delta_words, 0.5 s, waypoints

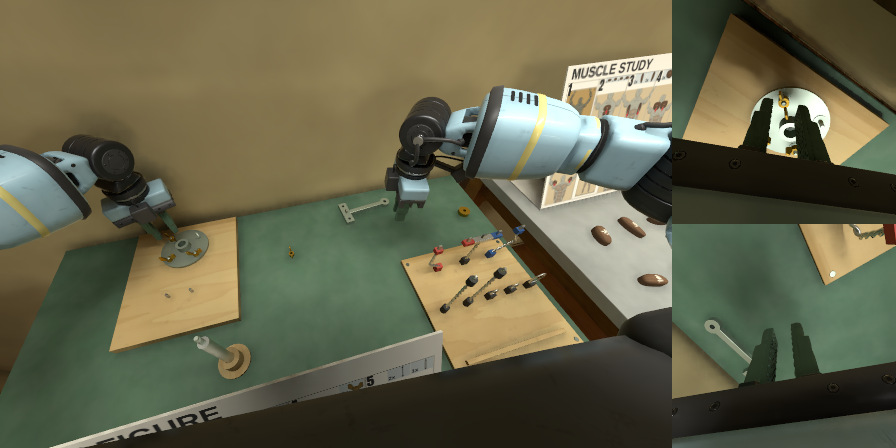R 143 429 371, 0 100 0, -4 0 -100, 17. L -405 476 352, 0 100 -1, 82 0 58, 25. Base. Head -10 52. Camera 530, 0 79 62, 100 0 0

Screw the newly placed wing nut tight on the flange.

R right 0 tipaway 0 L down 13 ccw 12 close 25 B500500500
